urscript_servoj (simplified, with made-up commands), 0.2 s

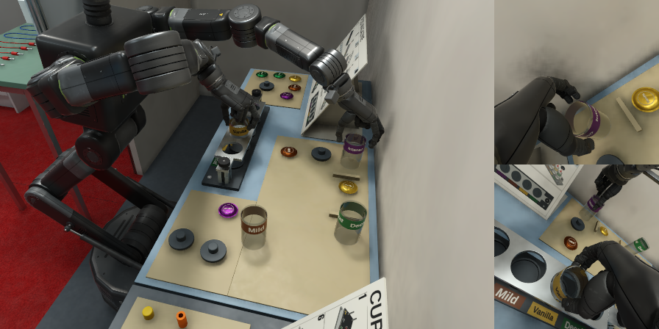R joints 121 14 -108 124 -114 79 -65, 398 12 95, 1 2 -100, 100 1 1, 48, tips 14 13 124, 23 77 125, 6 77 125, -10 43 55, -22 42 50. L joints 102 1 -107 40 81 -56 48, 726 25 83, 0 0 -100, -100 -1 0, 70, tips 15 -5 124, 24 -89 125, 6 -90 125, -10 -40 66, -22 -39 59. Torso joints 223. Base. Camera 630 -805 660, -19 74 -65, 97 25 0
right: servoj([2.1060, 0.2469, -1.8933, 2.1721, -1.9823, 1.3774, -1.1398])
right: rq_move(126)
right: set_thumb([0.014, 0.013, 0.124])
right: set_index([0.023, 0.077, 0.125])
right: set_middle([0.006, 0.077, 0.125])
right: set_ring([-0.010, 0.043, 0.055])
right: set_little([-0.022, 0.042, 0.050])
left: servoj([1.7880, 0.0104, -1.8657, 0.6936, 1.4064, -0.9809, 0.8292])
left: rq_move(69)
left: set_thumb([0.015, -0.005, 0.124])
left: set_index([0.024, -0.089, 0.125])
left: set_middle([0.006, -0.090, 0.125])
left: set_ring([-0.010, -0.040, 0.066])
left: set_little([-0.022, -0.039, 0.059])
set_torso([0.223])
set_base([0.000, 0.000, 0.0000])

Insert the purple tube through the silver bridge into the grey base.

right: servoj([2.0962, 0.2440, -1.9020, 2.1681, -1.9918, 1.3738, -1.1372])
right: rq_move(166)
right: set_thumb([0.019, 0.060, 0.109])
right: set_index([0.021, 0.052, 0.119])
right: set_middle([0.006, 0.054, 0.118])
right: set_ring([-0.010, 0.042, 0.056])
left: servoj([1.7865, 0.0076, -1.8645, 0.6860, 1.4082, -0.9808, 0.8239])
left: set_thumb([0.016, -0.005, 0.124])
left: set_middle([0.006, -0.091, 0.125])
left: set_ring([-0.010, -0.040, 0.065])
left: set_little([-0.021, -0.039, 0.060])
set_base([0.000, 0.000, 0.0001])
